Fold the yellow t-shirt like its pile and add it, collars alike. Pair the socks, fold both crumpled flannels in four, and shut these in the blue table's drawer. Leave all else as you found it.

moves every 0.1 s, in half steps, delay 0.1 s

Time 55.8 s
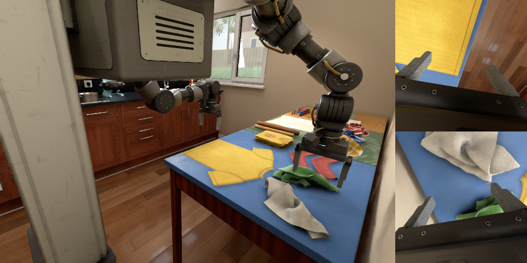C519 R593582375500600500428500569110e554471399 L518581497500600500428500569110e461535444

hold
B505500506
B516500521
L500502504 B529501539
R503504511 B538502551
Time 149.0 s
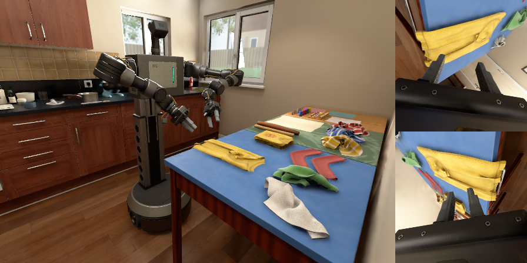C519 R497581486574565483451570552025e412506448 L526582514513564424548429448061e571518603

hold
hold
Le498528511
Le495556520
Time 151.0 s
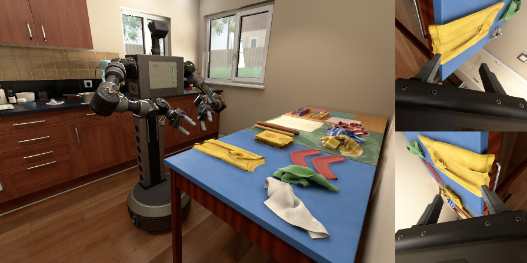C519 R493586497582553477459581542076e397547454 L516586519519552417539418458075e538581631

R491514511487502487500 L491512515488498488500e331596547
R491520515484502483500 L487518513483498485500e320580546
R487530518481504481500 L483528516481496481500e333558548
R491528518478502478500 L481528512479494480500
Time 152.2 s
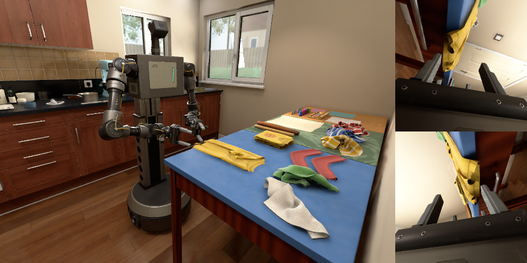C519 R493604503593510465492599508076e386585486 L510604520533511406508401491075e493598648

R522526490486500485500 L509526477483500485500
R528512489 L510512471
R534504486497500498500 L512504465
R537500485 L514500462
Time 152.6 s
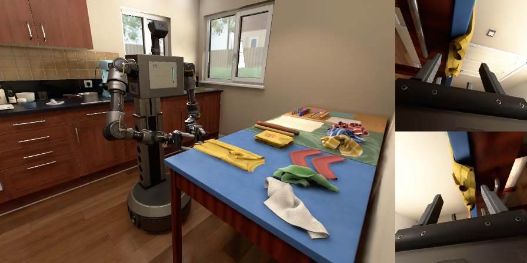C519 R498608501593501464499600501076e390587489 L512608515533501406501400499075e493599643

R536500487 L515500464
R530500490 L510500471
R521500492 L508498479
hold
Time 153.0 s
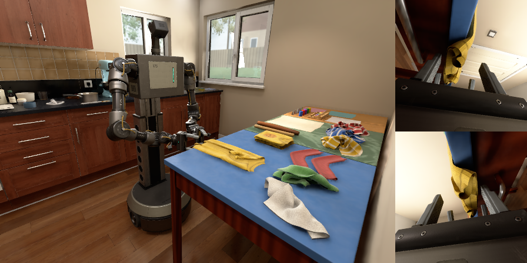C519 R504608499593501464499600501076e394586489 L514608509533502406502400499075e494600637

hold
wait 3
L498502499
hold
hold
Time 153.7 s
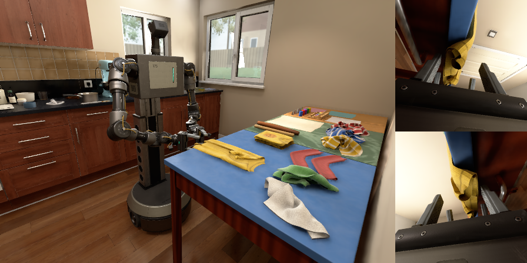C519 R504608499593502464499600501076e394586489 L514608509533502406502400499075e494600637

hold
R500500500500500500460 L500498500500500500460
R500500500500500500460 L500498500500500500460
R500500500500500500460 L500500500500500500460
R500500500500500500460 L500500500500500500460
R500500500500500500460 L500500500500500500460
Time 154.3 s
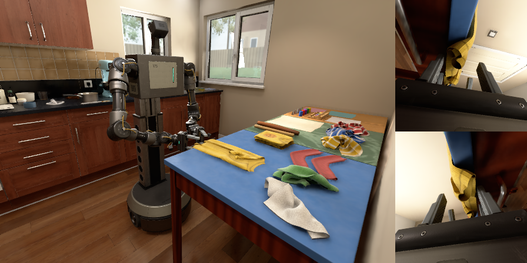C519 R504608499593502464499600501047e394586489 L514608509533502406502400499051e494600637

R500500500500500500460 L500500500500500500460
L500500500500500500471
hold
hold
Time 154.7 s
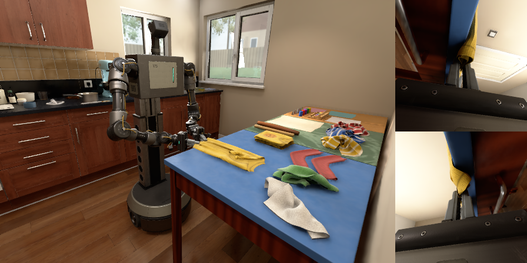C519 R504608499593502464499600501004e394586489 L514608508533502406502400499004e494600637

hold
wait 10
R500486500503500502500 L500488500503500502500
R501472498508500507500 L500474500508500507500
R505456496513500513500e504474463 L502456497513500513500
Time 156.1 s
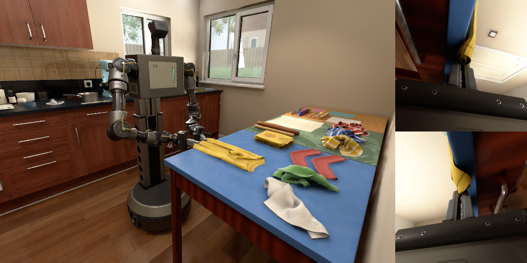C519 R504606499593504464497600504004e394585487 L514606508533505406503400496004e494600637

R507446492517498518500 L506446494517500518500
R511440490521498520500 L512440488521500520500
R514442485523500521500 L514442485522502522500
R518444483524500522500 L516444482523500523500
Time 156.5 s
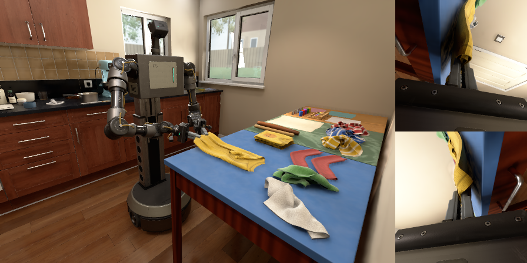C519 R506595497592521466484597517004e396578478 L516595506531521407516403483004e498599633

R520448482525500524500 L519448481523500523500
R520454482523498523500 L519454481523500523500
R519458484522498522500e527402421 L519460481522502522500
R518466485519498519500e528394423 L516466482519502519500
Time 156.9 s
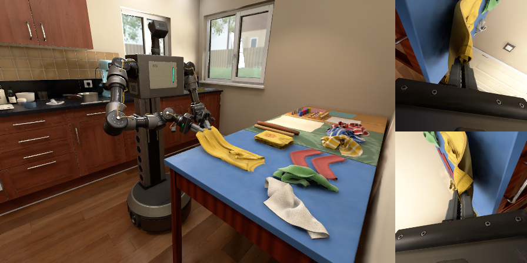C519 R510586494588539471470590531004e401565466 L519586503526539412530410469004e508597622

R514474488516500517500e526402438 L514474485517500515500e567470452
R510482487514500515500e523422458 L511480486513500513500e552472449
R509484489513498513500e528434470 L508480486513502513500e536474437
R508486486513500513500e534440479 L510484487513502513500e517476422
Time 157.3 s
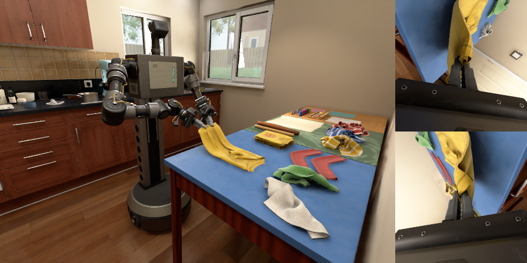C519 R513580491584549475463584539004e406549457 L522580500522549416538416461004e518591612

R512488484513500513500e540442484 L513486487513500513500e503472402
R512488484512500514500 L509486482513502513500e526454399
R514488485514500515500 L505480477512504512500e602410421
R515484483516500517500 L516488482517502515500e658366448
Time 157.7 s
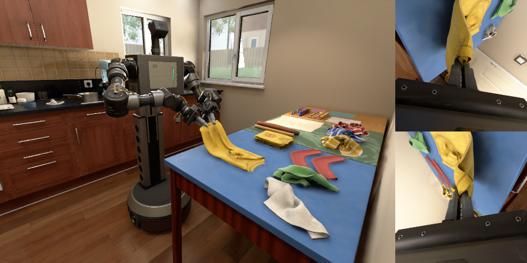C519 R515577488580557480456577546004e413539454 L523576496518556419543422455004e526582596

R522480478518500520500 L531492484523498521500e655344453
R529476471520500524500 L539486479527498525500e615346448
R532474466524500526500 L535478472528500527500e577362446
R532474463526500527500 L534476467528502527500e550378448
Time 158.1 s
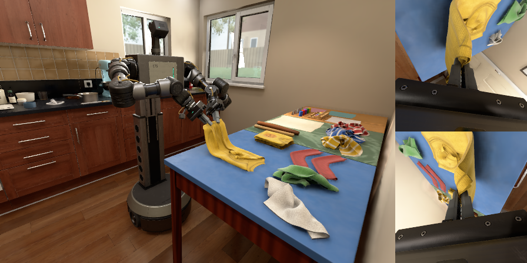C519 R521573483570570488446563555004e421528453 L530573492510569429554436445004e550554587

R531476465527500525500 L532478466528500527500e531396453
R531482468525500524500 L531480468527500525500e519408458
R529486471522500522500 L529484471522500522500e511418462
R524488475517500518500 L524488475517500518500e507428469
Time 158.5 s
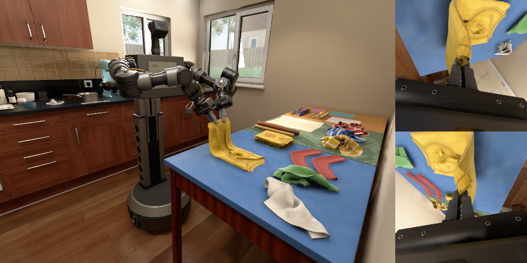C519 R527569476558581501437544564004e429518456 L536569486497581442563456436004e555536578

R519490481513500513500 L519492481513500513500e503446476
R512494488509500508500 L512494488508500510500e500462481
R506498494504500505500 L506498494506500506500
hold
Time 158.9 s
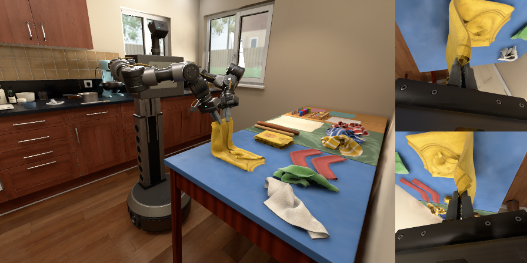C519 R530568473553585507435535567004e434515458 L539568483492585448566465433004e555527575

hold
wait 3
R498500499
hold
hold
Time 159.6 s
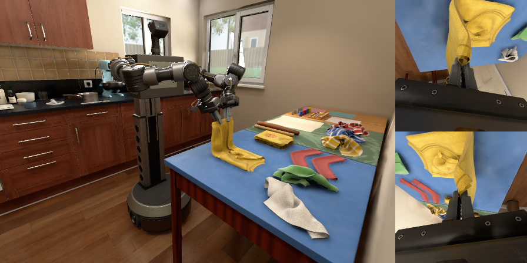C519 R530568473552585507435535567004e434515458 L539568483491585448566466433004e555527574

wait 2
L499498502
R497500501
R496500502 L496498502 B502500500
R494498506 L495500504 B503500500
R494500506502500501500 L494502506 B504500500
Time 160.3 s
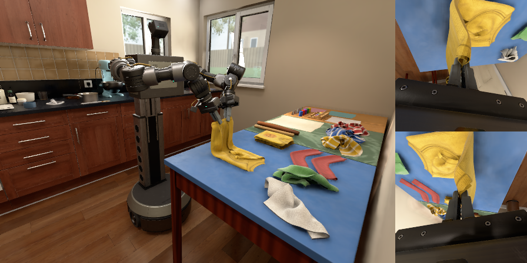C519 R529568473553585507435535567004e434515457 L539568483491585448565465433004e555527574

R493500508 L493502508 B504500500
R492500509 L492498509 B506500500
R490500513 L491498511 B507500500
R488500512 L488500512 B508500500
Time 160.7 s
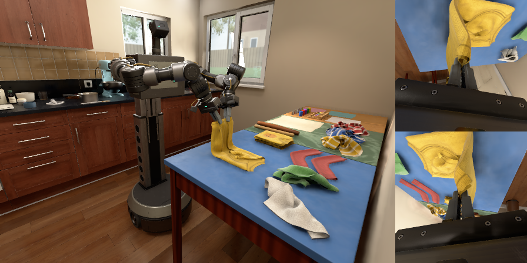C519 R529568473552585507435534567004e435515455 L539568483491585448565465433004e558528573

R487502513 L487502513 B508500500
R486500515 L486500515 B509500500
R483500516 L484498518e506498509 B510500500
R482498517 L482500517e511494513 B511500500
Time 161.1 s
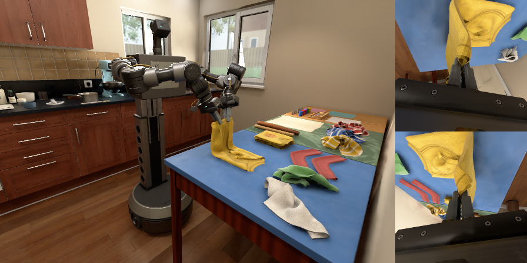C519 R529568473552585507435534567004e436516451 L539568483491585448565465433004e561529572

R481500519 L481500519e511494513 B512500500
R481500519 L481500519e509496512 B513500500
R480500521 L480500521e509496512 B514500500
R479500523 L479500523e506496509 B514500500
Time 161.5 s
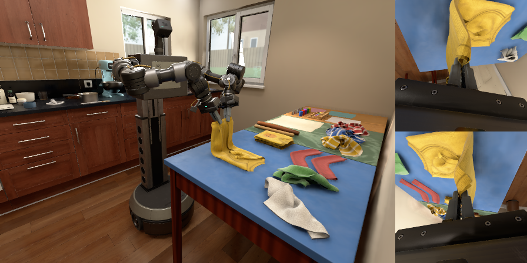C519 R529568473552585507435534567004e437517446 L539568483492585448566465433004e567528570

R478500524 L477500523e506496509 B514500501
R477500523 L476500525e508492510 B515500501
R475500527 L476498525e508492510 B516500500
R475500527 L477500526e506494509 B516500500
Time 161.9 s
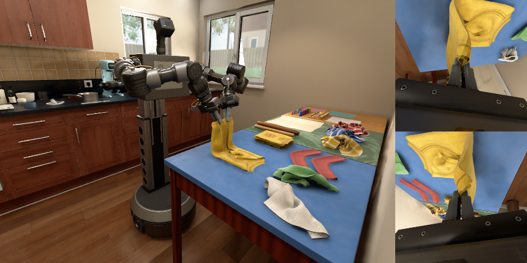C519 R529568473552585507435535567004e440518441 L539568483492585448566465433004e573527568

R475500527 L476500525e506494509 B516500500
R475500527 L475500527e506492509 B517500500
R473500528 L473500528e508490510 B517500500
R473500528 L473500528e506488506 B517500500
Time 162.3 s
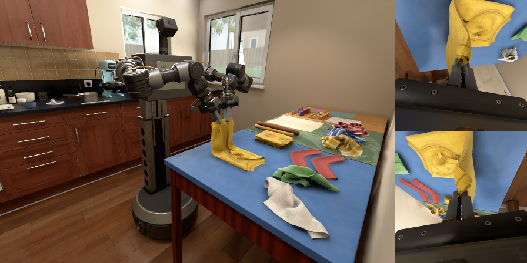C519 R529568473552585507435535567004e444518435 L539568483492585448566465433004e579526565

R475500527 L473500528e506490506 B517500500
R475500527 L473500528e506490506 B518500500
R473500528 L473500528e503486502 B518500501
R473502528 L473500528e505486503 B518500501
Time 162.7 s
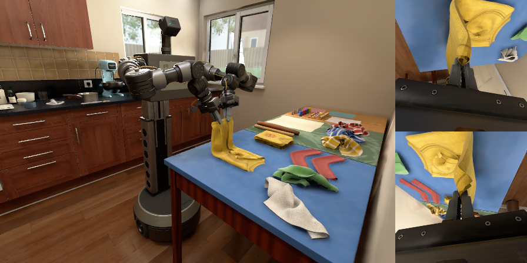C519 R529568473552585507435535567004e448518429 L539568483492585448566465433004e585524560

R473500528 L473500528e505488503 B517500500
R473498528 L473500528e501484498 B517500500
R471498529 L472500527e500484496 B517500500
R473500528 L473498526e502484497 B517500500
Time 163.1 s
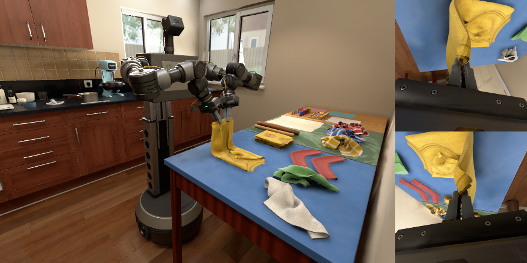C519 R529568473552585507435535567004e454518424 L539568483492585448566465433004e591521555

R475502527 L475500527e499484495 B517500500
R476500525 L475500527e500484496 B516500500
R476500525 L475500527e500484496 B516500500
R477498526 L476498525e498482492 B515500500
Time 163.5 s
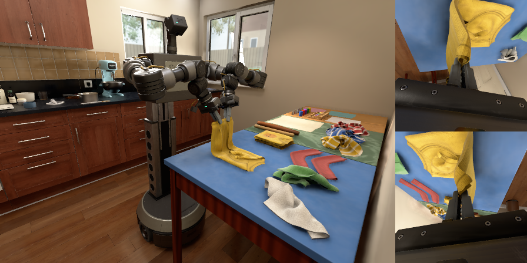C519 R529568473552585508434534567004e460517420 L539568483492585448566465433004e595518549

R477500526 L477500523e500484493 B515500501
R478500522 L479502523e496484491 B514500501
R480498521 L480498521e495480490 B514500500
R480502521 L480500521e493482489 B513500500
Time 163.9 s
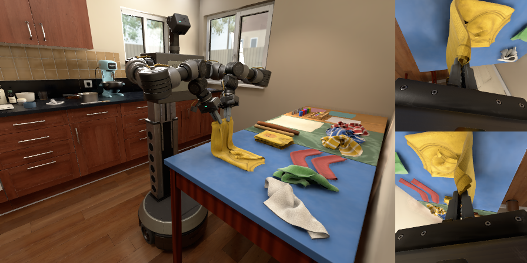C519 R530568473552585508434534567004e466515416 L540568483492585448566465433004e599514543

R480500521 L479500520e496482488 B512500500
R481500519e513482506 L481500519e493484489 B512500500
R482500517e513478506 L482500517e495486490 B511500500
R485498517e513478506 L485498517e492484490 B510500500
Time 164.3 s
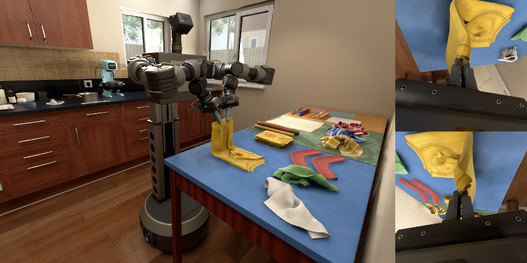C519 R529568473552585508434535567004e472512413 L539568483492585448566465433004e602511537

R486500515e511486505 L486500515e494486491 B509500500
R487498513e510486506 L487500513e495486492 B508500500
R488500512 L488500512 B507500500
R489500510 L489498510 B506500500
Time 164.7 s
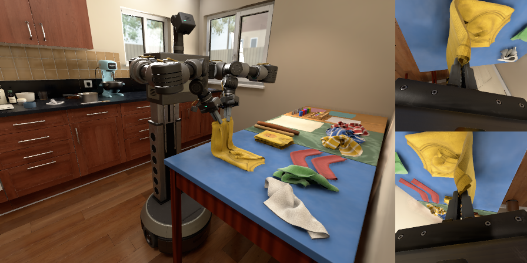C519 R530568473552585508434534567004e476510412 L539568483492585448566466433004e603509533

R490500508 L492500509 B505500500
R494500506 L494500506 B504500500
R494500506 L494500506 B503500500
hold
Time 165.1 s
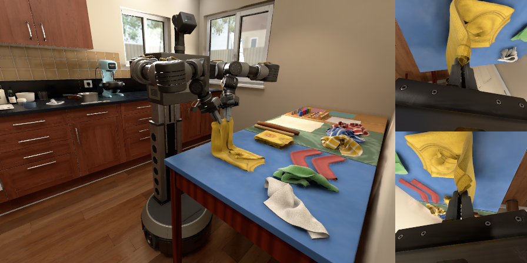C519 R530568473552585508434534567004e479509411 L539568483492585448566466433004e603508530

B501500500
R499500502
L499500502
hold
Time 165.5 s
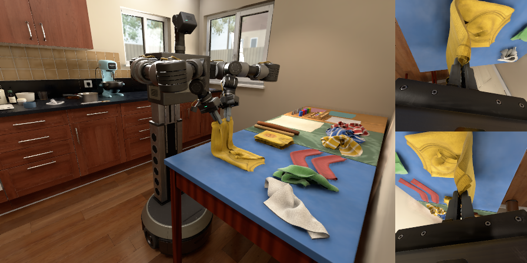C519 R529568474552585508434534567004e479509411 L539568483492585448566466433004e603508529

hold
R500500500 L500500500502500501500
R506498494504500505500 L506498494505500503500
R514496485510500511500e471494482 L514496485511500509500e521498531
R524496472516500517500e456486476 L524496472516500517500e529488545
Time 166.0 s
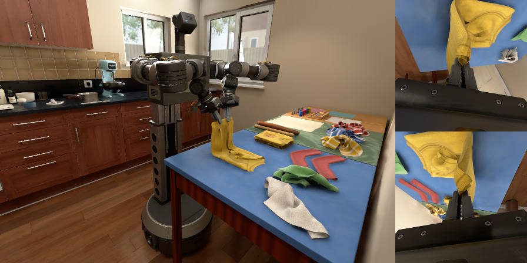C519 R530568473551586509434532568004e477509410 L540568483491586450566468432004e605508532

R531496465521500520500e456478476 L532496463520500521500e528482547
R535498461524500522500e462480482 L537496459522500522500e523486540
R538498460524500522500 L538498457522502522500e516492524
R539504458523500521500 L539504458522500522500
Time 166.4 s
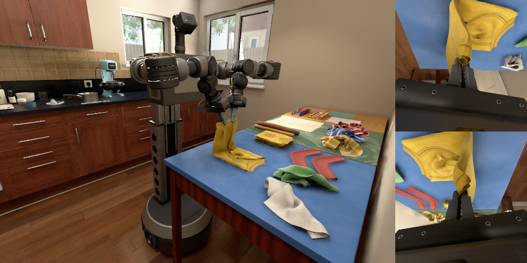C519 R536568466538590521431513571004e470506406 L546567476479590462569486429004e609505539

R541506459521500520500 L541506459522500522500
R541510459521502520500 L541510459520500521500
R540514461519502519500 L540514461518500520500
R538518460519500519500e533498515 L538518460519500519500
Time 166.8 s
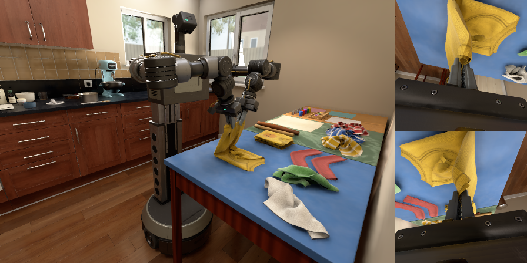C519 R544569458526590534430493572004e473507407 L554569468465590475569506428004e608506537

R537524462517500518500e538484518 L537522462519498519500
R537528462517500518500e546484525 L537526462518498516500e474496454
R536530463516500517500 L535532465518500516500e468488448
R533532464517500518500 L535532465517500515500e461490441
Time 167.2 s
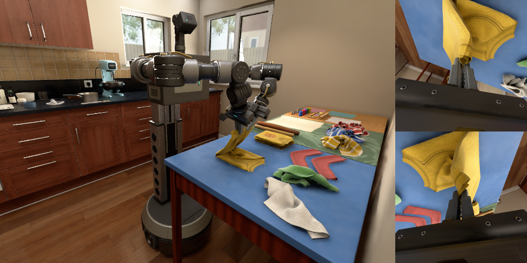C519 R551574451515588545432476569004e481505412 L561574460454588486568524430004e603506529

R531538468516502517500 L531540468516500517500e452500436
R529546471516502517500e575504562 L529544471516498517500e441510427
R527550472514500515500e586508578 L528548473517500515500e423506418
R525550473512500514500 L524552475513498513500
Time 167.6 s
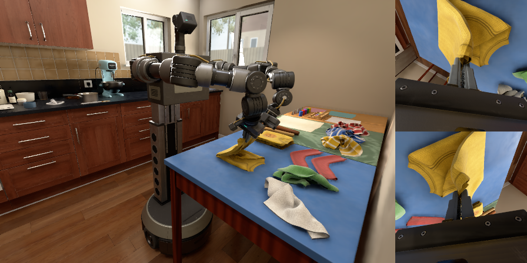C519 R557582444506583555436460566004e496506424 L567581454444583496564540434004e591507515

R523552477512502512500 L523552477511498509500
R520554482509502508500 L519554481509498508500
R515556486508500507500 L514556485508500507500
R508554491506500506500e508562526 L509554489506500506500
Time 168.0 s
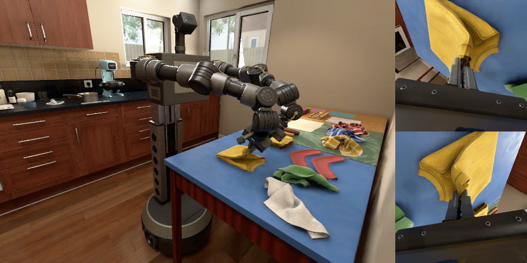C519 R562592440500579561439451562004e508517440 L572592450439579502561549437004e576516503

R503550495504500505500e497552510 L504548493506500506500e480554498
R502540497504502505500e493538500 L504538498e493540503
R500530500e493530500 L502530501e497532505
R500516500e495516497 L499518502502498501500e498518503
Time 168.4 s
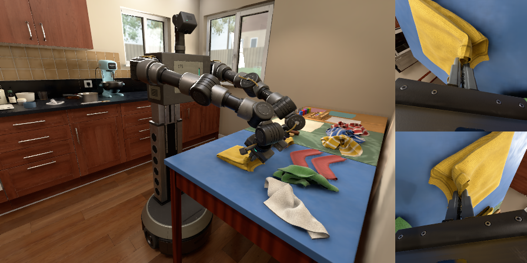C519 R563600439497577564441447561004e508526441 L573600448437577505559552438004e572525502

Le501506503
L499500502
hold
hold
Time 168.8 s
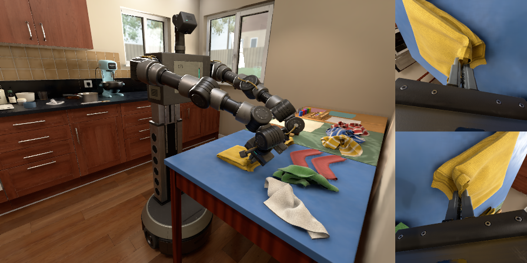C519 R563602439497577564441447561004e508526441 L572602448436577505559553439004e573526503

hold
hold
R497500501
hold
hold
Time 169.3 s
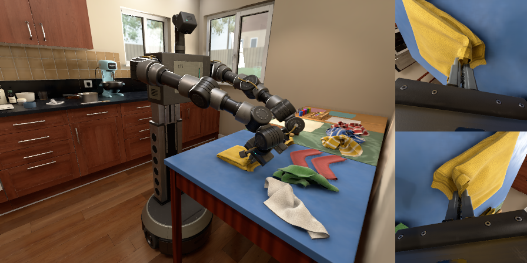C519 R563602439497577564441447561004e507526441 L573602448436577505559553439004e573526503

R500500500500500500516 L500500500500500500516
hold
hold
hold
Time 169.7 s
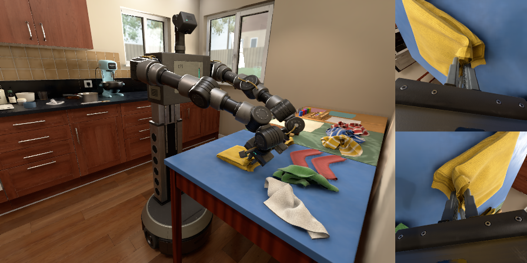C519 R563602439497577564441447561020e507526441 L573602448436577505559553439020e573526503

hold
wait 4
R504500498496500495500 L502500497495500497500
R507500492492500490500 L506500494489500491500
R512500488483500485500 L512500488483500485500
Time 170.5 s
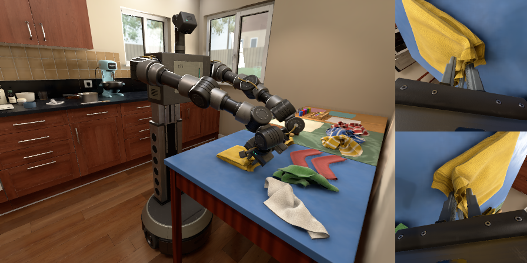C519 R563602439499578563440449562020e507524439 L573602448437578503560551438020e574524503

R514500485479500480500 L515500486480500479500
R518500483476500478500 L518502483478502478500
R519500481476498478500 L519500481477502477500
R520500479476498478500 L519502481477500477500
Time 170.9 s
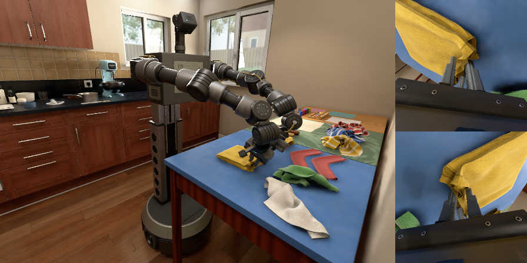C519 R566603436509585551435466568020e503516432 L576603445448585493565534432020e581518507

R520500479477500477500 L521498480477500477500
R519496481478500478500 L521494480477500479500
R516488482481500481500 L518488483483500482500
R510472483487500487500 L516472489487500487500
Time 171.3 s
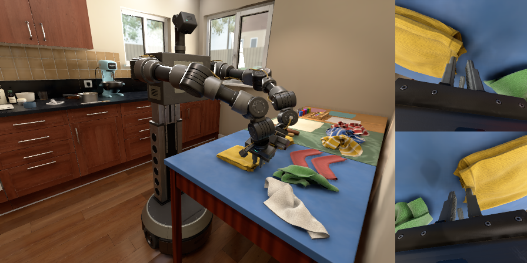C519 R570602432522590538431487571020e497512425 L580602441461590479569513428020e590515514

R507458485492502490500 L515458495490500489500
R501452487492502493500 L513452501494500491500
R495456490494500499500 L509456505497500493500
R490460494495498501500 L505462510500500496500
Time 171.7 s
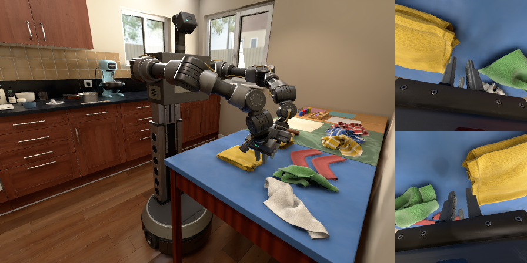C519 R571595429527591532431496572020e493506421 L582594440467591474569504428020e594509518

R484466495495500501500 L505466515502500497500
R479468499495500501500 L502468520503500495500
R476468502496500502500 L499466525503500495500
R470468503496500502500 L495468532503500495500
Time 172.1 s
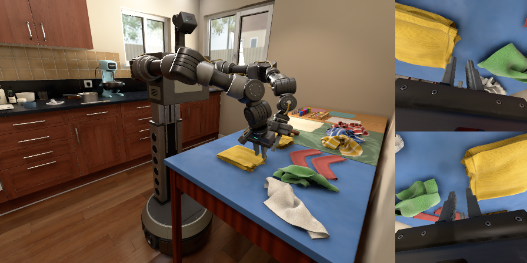C519 R568588428526592528430498572020e489499418 L583588443471592475569502428020e597503522

R466470505495500504500 L494470534502500497500
R463470508495500504500 L492472540503500495500
R459474510495500504500 L490474543
R453476511496500502500 L487476548503500495500
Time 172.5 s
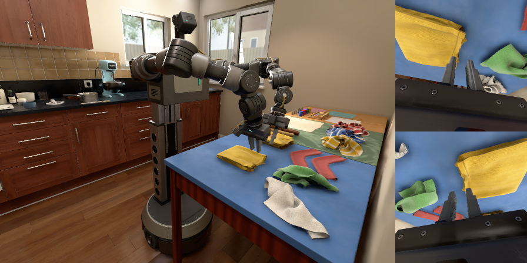C519 R561582429524594525431499572020e483494415 L582582450474593476570501428020e602499528

R448478516496498502500 L484478553505500496500
R451480515496498502500 L484480549
R456486515496500502500 L486486546502500497500
R467490513498500503500 L489492538
